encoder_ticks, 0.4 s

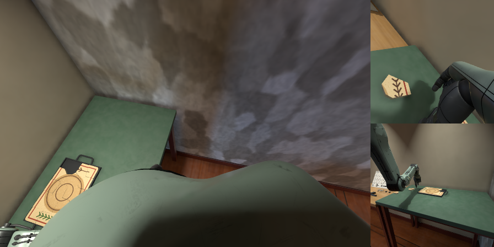R joints -53 15 96 3 -75 -5, 411 494 71, 0 -2 -100, 52 86 -1, 47, tips 19 11 149, 19 101 150, 8 53 89, -14 48 80. Torso joints 744. Base. Camera 84 -43 849, 41 -33 -85, -62 -78 0
1441,2222,3136,2082,1197,1985,47,19,11,149,19,101,150,8,53,89,-14,48,80,744,0,0,2048

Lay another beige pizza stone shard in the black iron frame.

1355,2225,3099,2091,1241,1978,47,19,12,149,19,101,150,8,53,89,-14,48,80,744,0,0,2048
